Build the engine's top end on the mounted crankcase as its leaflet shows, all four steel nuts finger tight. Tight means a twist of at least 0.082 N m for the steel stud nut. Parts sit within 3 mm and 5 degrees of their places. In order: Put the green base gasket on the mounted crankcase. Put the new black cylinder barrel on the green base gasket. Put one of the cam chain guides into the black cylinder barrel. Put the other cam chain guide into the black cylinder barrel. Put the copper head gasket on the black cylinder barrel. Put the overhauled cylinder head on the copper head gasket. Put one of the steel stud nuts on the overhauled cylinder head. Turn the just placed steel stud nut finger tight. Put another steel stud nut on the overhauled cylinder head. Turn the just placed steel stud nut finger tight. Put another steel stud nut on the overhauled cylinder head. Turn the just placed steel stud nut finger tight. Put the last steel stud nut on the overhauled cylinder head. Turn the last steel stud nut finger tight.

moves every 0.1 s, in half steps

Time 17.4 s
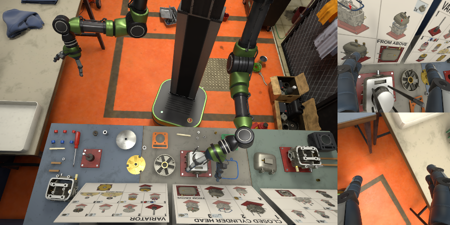C566 R373723418453586479416464541126t500425646i512574647m488574647e469679452 L549719275463571440407467518126t500575645i512426647m488426647e592675391

R502498501 L502498501t500499500i500501500m500501500
L508490506498500499500t500491500i500509500m500509500
L516476515497498497500t500488500i500512500m500512500
L530454530494498495500t500493500i500503500m500503500
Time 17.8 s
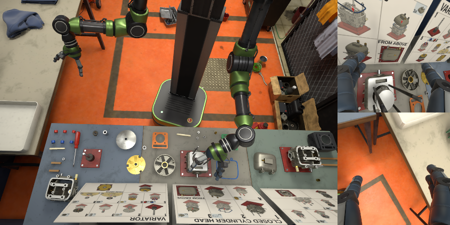C566 R373723417453586479416464541126t500425646i512574647m488574647e469679452 L550716276464571439407468518112t500565646i512436647m488436647e592676393

L544430544489496491500t500491502i500507501m500507501
L558410558486494489500t500497500i500503500m500503500
L571400568483494486500t500490501i500508501m500508501
L583410581481492482500t500479501i500516502m500516502
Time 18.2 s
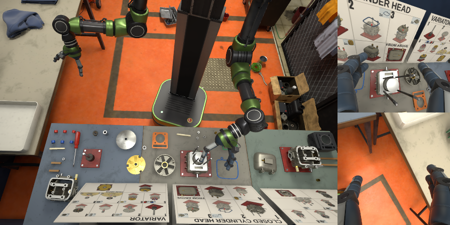C566 R373723418453586479416464541126t500425646i512574647m488574647e469679452 L558703285470568433405475518103t500560647i512440647m488440647e593679405

L594430590480492481500t500498500i500502500m500502500
L602460599477490478500t500509498i500495498m500495498
L607490603475490477500
L601532598477490478500i500495499m500495499
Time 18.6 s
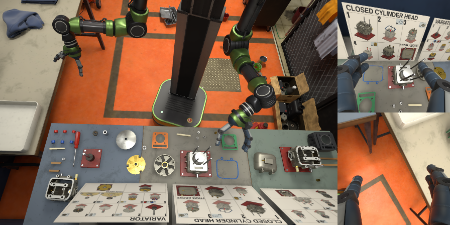C566 R374723418453586479416464541126t500425646i512574647m488574647e469679452 L578695303483560422401492514103t500561646i512440647m488440647e593681425

L588572585480492481500
L569610567484494485500
L552634550489494488500
L542644540491494492500
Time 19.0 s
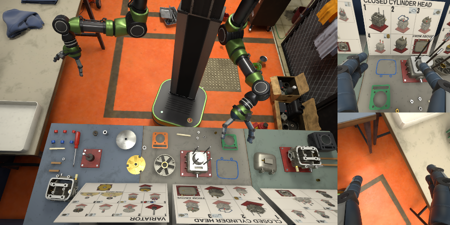C566 R373723418453586479416464541126t500425646i512574647m488574647e469679452 L588710313491554417401501512106t500562645i512439647m488439647e588679441

L538648536491496492500
L538648536492496494500
L538648536494496492500
L536640535494496492500
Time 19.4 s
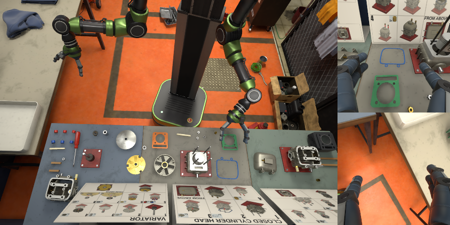C566 R373723418453586479416464541126t500425646i512574647m488574647e469679452 L595739320495550413401506509106t500562645i512439647m488439647e586679441

L533628532494496492500
L525604526495498493500
L520576519497498495500
L513546513
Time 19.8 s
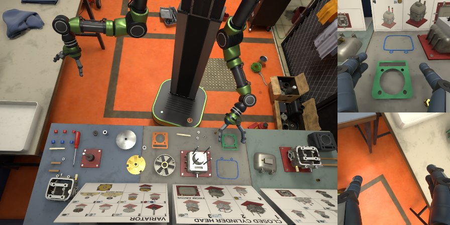C566 R373723417453586479416464541126t500425646i512574647m488574647e469679452 L600756324498547412401510507106t500562645i512439647m488439647e587680436

L506522508
hold
hold
hold
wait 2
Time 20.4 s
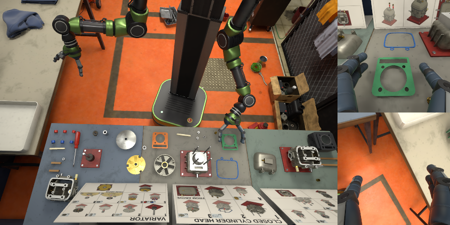C566 R373723418453586479416464541126t500425646i512574647m488574647e469679452 L600758324498547412401510507106t500562645i512439647m488439647e587680435

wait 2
L503500503
L503504503
L503508500
L503510500
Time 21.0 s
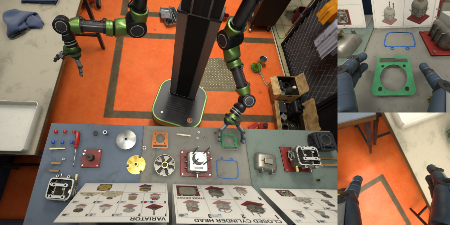C566 R373723418453586479416464541126t500425646i512574647m488574647e469679452 L600759324498547412401510507106t500562645i512439647m488439647e587680434

L503510500
L503512500
L503512500
L503512500499500502500
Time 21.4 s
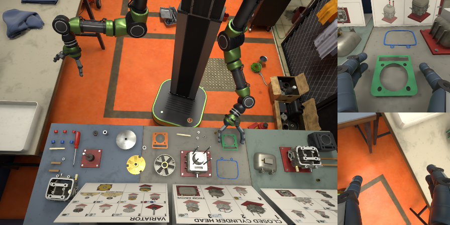C566 R373723418453586479416464541126t500425646i512574647m488574647e469679452 L600761324498547412401510507106t500562645i512439647m488439647e588680433

L502512501
L502512501
L500512503
L502512501
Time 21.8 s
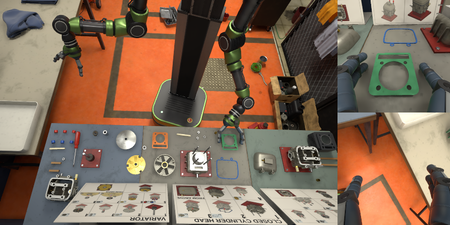C566 R373723417453586479416464541126t500425646i512574647m488574647e469679452 L600763324498547412401510507106t500562645i512439647m488439647e589680431

L502512501
L502512501
L502512501
L502512501
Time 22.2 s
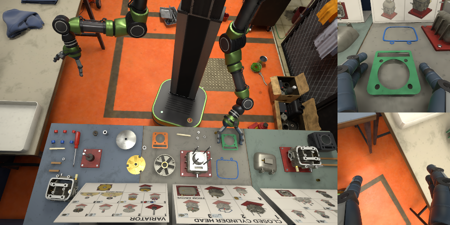C566 R373723418453586479416464541126t500425646i512574647m488574647e469679452 L600766324498547412401510507106t500562645i512439647m488439647e590680430

L502512501
L502500501
hold
hold
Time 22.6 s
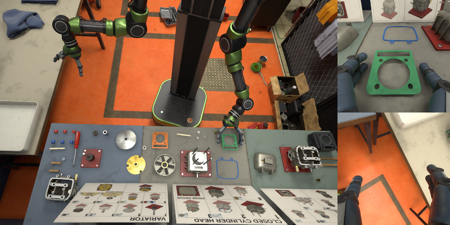C566 R373723418453586479416464541126t500425646i512574647m488574647e469679452 L600766324498547412401509507106t500562645i512439647m488439647e590680429

L502498501
hold
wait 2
L502496501
hold
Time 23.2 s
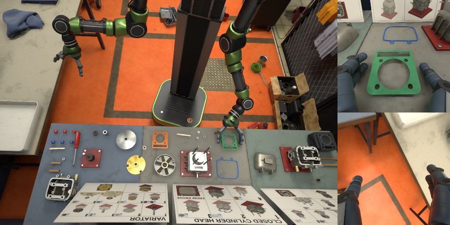C566 R373723418453586479416464541126t500425646i512574647m488574647e469679452 L600765324498547412401510507106t500562645i512439647m488439647e590680429

hold
hold
Lt500495500i500504500m500504500
Lt500488500i500511500m500511500
Lt500497501i500501500m500501500
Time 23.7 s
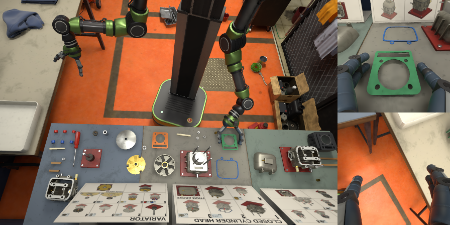C566 R373723418453586479416464541126t500425646i512574647m488574647e469679452 L600765324498547412401510507092t500555645i512445647m488445647e590680430

Lt500495500i500503500m500503500
Lt500497500i500503500m500503500
Li500504500m500504500
Lt500497500i500504500m500504500
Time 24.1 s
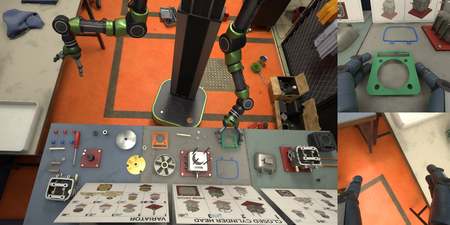C566 R373723418453586479416464541126t500425646i512574647m488574647e469679452 L600765324498547412401510507087t500552646i512448647m488448647e590680430

Li500501500m500501500
Lt500495500i500503500m500503500
Lt500494500i500504500m500504500
Lt500494500m500505500
Lt500494500i500504500m500505500
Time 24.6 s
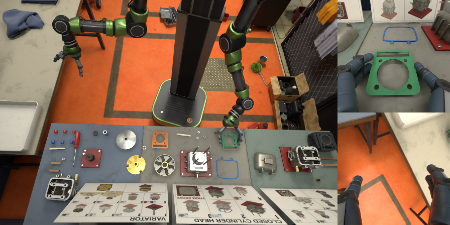C566 R373723418453586479416464541126t500425646i512574647m488574647e469679452 L600765324498547412401510507082t500550645i512452647m488449647e590680430

hold
Lt500496500i500501500m500504500
Lt500497500i500499500m500503500
Lt500498500i500498500m500502500
hold
L503496503t500498500i500498500m500502500
L503490503
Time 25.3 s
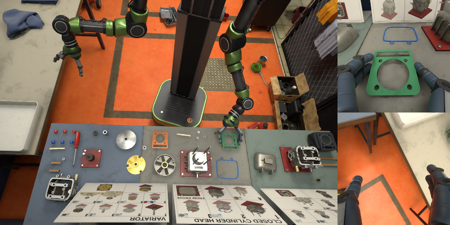C566 R373723417453586479416464541126t500425646i512574647m488574647e469679452 L600765324498547412401510507083t500550645i512452647m488449647e590680430

L500482503t500498500m500501500
L502478501i500499500
L502478501
L502482501t500499500
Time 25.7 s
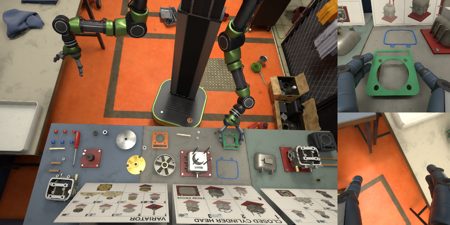C566 R373723418453586479416464541126t500425646i512574647m488574647e469679452 L600762324498547412401510507083t500550645i512451647m488448646e589680432

L500486503
hold
hold
hold
L498488499
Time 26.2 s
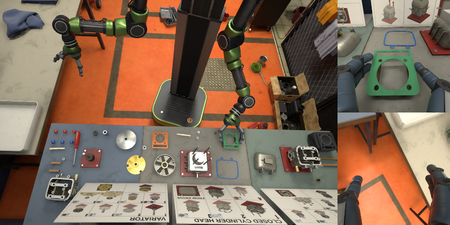C566 R373723418453586479416464541126t500425646i512574647m488574647e469679452 L600760324498547412401510507083t500550645i512451647m488448646e588680433

L494476495
L485460490
L479446488
L473434486
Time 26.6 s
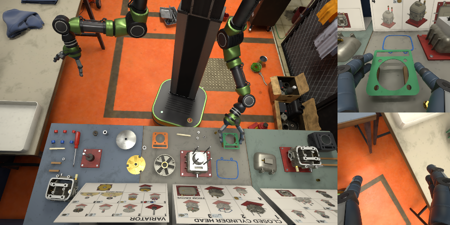C566 R373723417453586479416464541126t500425646i512574647m488574647e469679452 L598755323498547412401510507083t500550645i512451647m488448646e587680436

L471426484500500500500
L469424485
L470422483
L468422482500500500500
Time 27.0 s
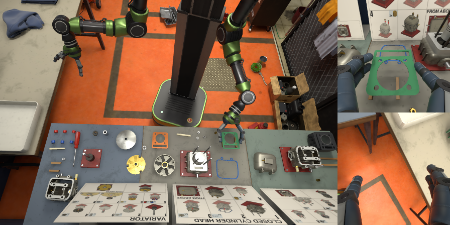C566 R373723418453586479416464541126t500425646i512574647m488574647e469679452 L593742320499548412401510507083t500550645i512451647m488448646e587678442

L468420482
L468420482
L470422483
L468422482
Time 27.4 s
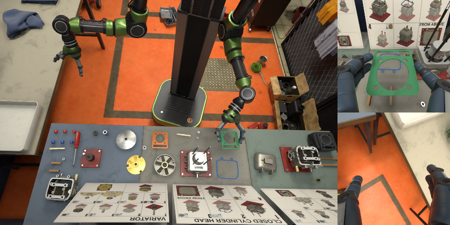C566 R373723418453586479416464541126t500425646i512574647m488574647e469679452 L587728316499548412401510507083t500550645i512451647m488448646e589678446

L468422482
L468420482
L468420482500500500500
L467422481
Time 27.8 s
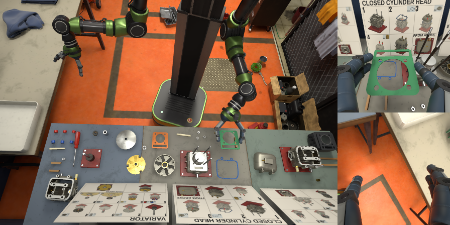C566 R373723418453586479416464541126t500425646i512574647m488574647e469679452 L581715313499548412401510507083t500550645i512451647m488448646e591678446

L464426478
L456434474
L447444470502500501500
L440458463
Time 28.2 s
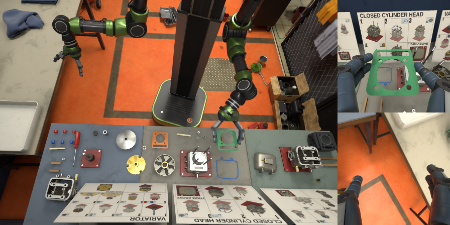C566 R373723418453586479416464541126t500425646i512574647m488574647e469679452 L574703308499548412401510507083t500550645i512451647m488448646e594679442

L434472461
L431484459502502501500
L428492459
L429496460
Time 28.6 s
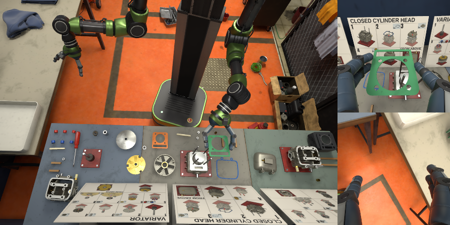C566 R373723417453586479416464541126t500425646i512574647m488574647e469679452 L561700301499549413401510507083t500550645i512451647m488448646e595680432

L431498461
L443506469
L457516477500500500500
L476522488
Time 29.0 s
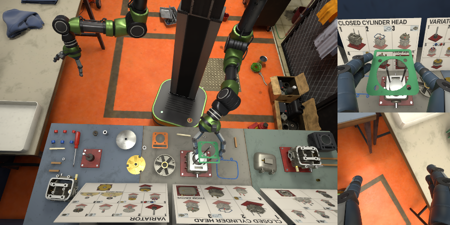C566 R373723417453586479416464541126t500425646i512574647m488574647e469679452 L551701294499549413401510507083t500550645i512451647m488448646e594681424

L491522495
L500516500
hold
L503502503502500501500
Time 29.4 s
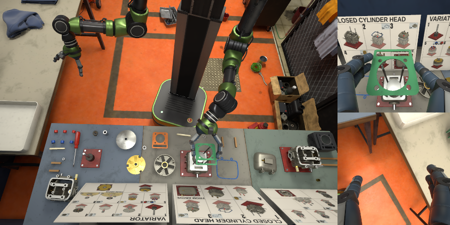C566 R373723418453586479416464541126t500425646i512574647m488574647e469679452 L549704294499549413401510507083t500550645i512451647m488448646e594681423

hold
hold
hold
L503502500503500500500
L503508500
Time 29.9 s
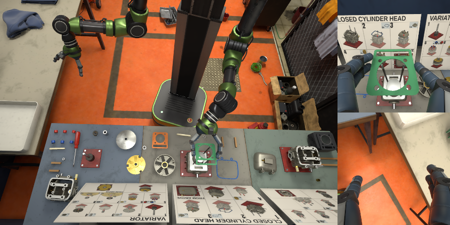C566 R373723418453586479416464541126t500425646i512574647m488574647e469679452 L549704294499550414401510507083t500550645i512451647m488448646e594681423

L503512500504500501500
L502516501
L502516501
L502516501
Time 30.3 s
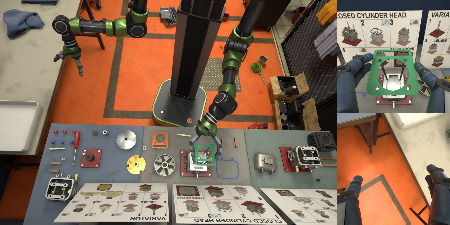C566 R373723418453586479416464541126t500425646i512574647m488574647e469679452 L549707293499552415401509507083t500550645i512451647m488448646e593681422

L502514501
L502516501
L503520503
L503526503
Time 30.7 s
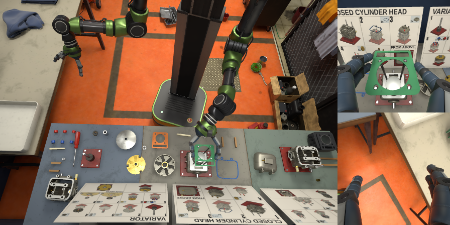C566 R373723418453586479416464541126t500425646i512574647m488574647e469679452 L549710293499552415401509507083t500550645i512451647m488448646e593681422

L503536503
L502546501
L502552501
L502556501
